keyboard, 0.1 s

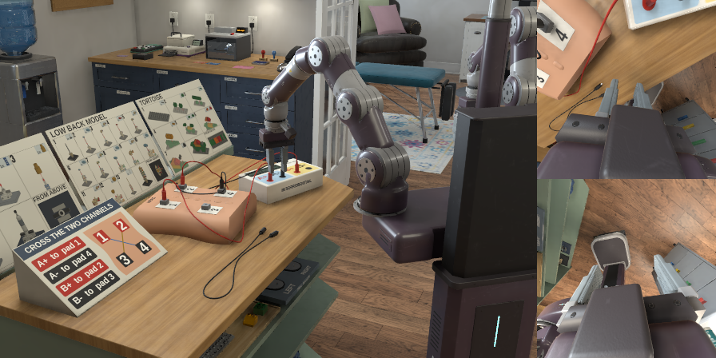R 614 547 1827, 0 100 0, 97 0 24, 94. L 28 639 1811, 3 100 2, 95 -4 30, 30. Base. Camera 1600, 0 35 94, 100 0 0

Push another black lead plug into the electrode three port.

L> a3 f2 s9 q5 l2
